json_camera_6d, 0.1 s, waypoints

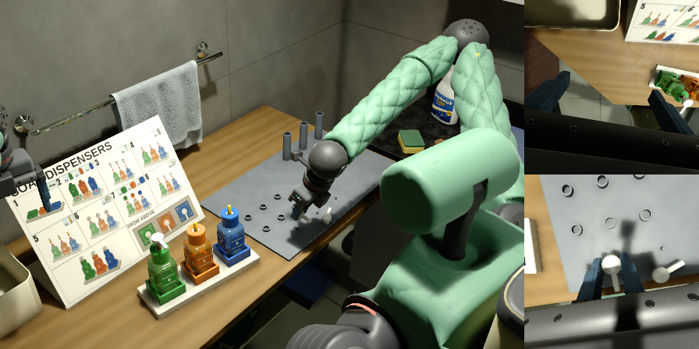R 95 95 1367, -26 62 74, 65 -45 61, 24. L -451 79 978, 1 81 59, 80 -36 49, 110. Camera 1776, -1 -81 -59
{"right": {"position": [0.095, 0.095, 1.367], "rotation": [-0.711, -0.642, 0.288, 0.654, -0.453, 0.606], "gripper": 0.024}, "left": {"position": [-0.451, 0.079, 0.978], "rotation": [-0.606, -0.465, 0.645, 0.796, -0.363, 0.485], "gripper": 0.110}}

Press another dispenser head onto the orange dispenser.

{"right": {"position": [0.095, 0.070, 1.349], "rotation": [-0.712, -0.642, 0.285, 0.652, -0.453, 0.608], "gripper": 0.000}, "left": {"position": [-0.452, 0.079, 0.978], "rotation": [-0.606, -0.466, 0.645, 0.796, -0.362, 0.486], "gripper": 0.110}}
